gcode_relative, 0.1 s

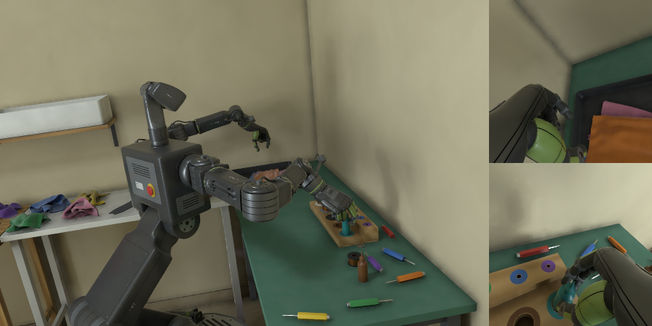R 340 -520 78, 34 3 -94, 10 -99 0, 20, tips 16 29 124, 24 64 125, 6 64 125, -10 43 55, -22 42 51. L 675 189 148, 3 -4 -100, -99 16 -4, 25, tips 15 -19 124, 15 -75 125, 6 -43 74, -10 -40 66, -21 -39 60. Base. Camera -655 -1244 663, 62 73 -29, 74 -67 -12

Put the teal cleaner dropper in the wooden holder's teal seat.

T1 G91 G1 X-0.3 Y0.2 Z-2.6 A0.0 B0.0 C0.0 S4.8
T2 G91 G1 X0.0 Y0.0 Z0.0 A0.0 B0.0 C0.0 S24.9
